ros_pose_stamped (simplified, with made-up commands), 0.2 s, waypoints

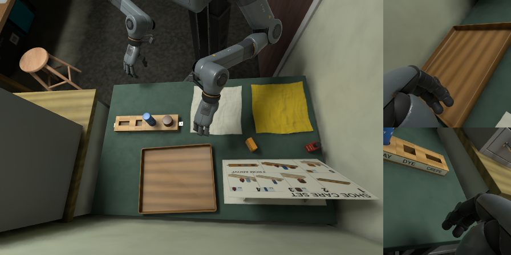R 371 -88 75, 1 2 -100, 100 -1 1, 64, tips 16 6 124, 27 87 125, 6 87 124, -16 87 121. L 421 384 139, -2 2 -100, -96 -29 1, 48, tips 17 -14 123, 26 -79 125, 6 -79 125, -15 -79 121. Base. Camera 593 567 827, -18 -29 -94, -63 77 -12
right_pose: {position: {x: 0.3706, y: -0.0876, z: 0.0751}, orientation: {x: -0.709, y: -0.705, z: -0.010, w: 0.006}}
right_gripper: {position: 0.0638}
right_thumb: {thumb_x: 0.0165, thumb_y: 0.0065, thumb_z: 0.1238}
right_index: {index_x: 0.0272, index_y: 0.0865, index_z: 0.1249}
right_middle: {middle_x: 0.0056, middle_y: 0.0870, middle_z: 0.1243}
right_ring: {ring_x: -0.0162, ring_y: 0.0869, ring_z: 0.1213}
left_pose: {position: {x: 0.4207, y: 0.3840, z: 0.1390}, orientation: {x: -0.802, y: 0.597, z: 0.013, w: 0.004}}
left_gripper: {position: 0.0480}
left_thumb: {thumb_x: 0.0170, thumb_y: -0.0144, thumb_z: 0.1235}
left_index: {index_x: 0.0264, index_y: -0.0788, index_z: 0.1250}
left_middle: {middle_x: 0.0056, middle_y: -0.0789, middle_z: 0.1246}
left_ring: {ring_x: -0.0155, ring_y: -0.0793, ring_z: 0.1212}
base: {forward: 0.0000, left: 0.0000, turn_left: 0.000}

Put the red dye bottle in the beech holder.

right_pose: {position: {x: 0.3712, y: -0.0880, z: 0.0751}, orientation: {x: -0.709, y: -0.705, z: -0.010, w: 0.006}}
right_gripper: {position: 0.0643}
right_thumb: {thumb_x: 0.0166, thumb_y: 0.0056, thumb_z: 0.1237}
right_index: {index_x: 0.0276, index_y: 0.0865, index_z: 0.1249}
right_middle: {middle_x: 0.0056, middle_y: 0.0866, middle_z: 0.1243}
right_ring: {ring_x: -0.0159, ring_y: 0.0862, ring_z: 0.1212}
left_pose: {position: {x: 0.3939, y: 0.4322, z: 0.1359}, orientation: {x: -0.806, y: 0.592, z: 0.016, w: 0.005}}
left_gripper: {position: 0.0487}
left_thumb: {thumb_x: 0.0163, thumb_y: -0.0151, thumb_z: 0.1235}
left_index: {index_x: 0.0265, index_y: -0.0786, index_z: 0.1250}
left_middle: {middle_x: 0.0056, middle_y: -0.0790, middle_z: 0.1245}
left_ring: {ring_x: -0.0152, ring_y: -0.0791, ring_z: 0.1212}
base: {forward: 0.0000, left: 0.0000, turn_left: 0.001}
